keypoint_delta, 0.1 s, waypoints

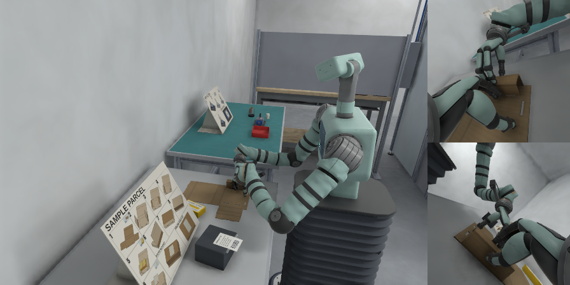R 137 749 1309, -15 79 -60, -19 -62 -76, 21, tips 13 20 105, 18 55 105, 3 54 105. L 146 771 1254, 17 97 16, 53 5 -85, 49, tips 12 -7 105, 17 -66 105, 4 -71 105. Base. Camera 787, 1 38 92, 100 -2 0

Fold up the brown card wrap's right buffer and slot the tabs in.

R498505496501500500503507506t500506499i500502499m501504502 L502508493502500509481498505t496499500i506489499m500500500 B500500500
